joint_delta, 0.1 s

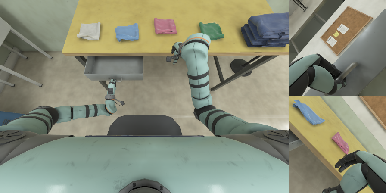R joints 29 12 -13 124 45 -126 68, 490 -156 901, 9 0 -100, 100 -1 9, 50, tips 13 8 105, 18 71 105, 3 71 106. L joints 29 43 -84 88 -46 -97 162, 449 210 711, 86 -1 -50, -50 0 -86, 0, tips 14 -34 103, 18 -42 105, 6 -39 103. Torso joints 228. Base. Head 0 63. Camera 127 0 1323, 32 0 -95, 0 -100 0

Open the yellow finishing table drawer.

R499500500501500499500501t500500500i500500500m500500500 L492505500511496493497500t503471484i497523487m499506495 B500500500 E500499
